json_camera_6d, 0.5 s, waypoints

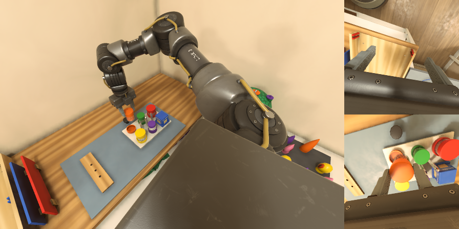R -230 -17 687, 0 67 74, 65 -56 50, 50. L -508 475 77, 0 67 74, -58 60 -55, 110. Base. Head -54 48. Camera 1457, 0 -67 -74
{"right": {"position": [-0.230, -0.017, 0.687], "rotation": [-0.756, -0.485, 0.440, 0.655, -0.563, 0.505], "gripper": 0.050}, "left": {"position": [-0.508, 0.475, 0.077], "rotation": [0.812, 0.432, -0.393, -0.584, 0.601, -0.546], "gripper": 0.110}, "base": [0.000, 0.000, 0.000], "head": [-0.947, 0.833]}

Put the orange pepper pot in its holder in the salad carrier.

{"right": {"position": [-0.239, 0.033, 0.710], "rotation": [-0.756, -0.484, 0.441, 0.654, -0.560, 0.508], "gripper": 0.037}, "left": {"position": [-0.508, 0.475, 0.077], "rotation": [0.812, 0.432, -0.393, -0.584, 0.601, -0.546], "gripper": 0.110}, "base": [0.000, 0.000, 0.000], "head": [-0.946, 0.833]}
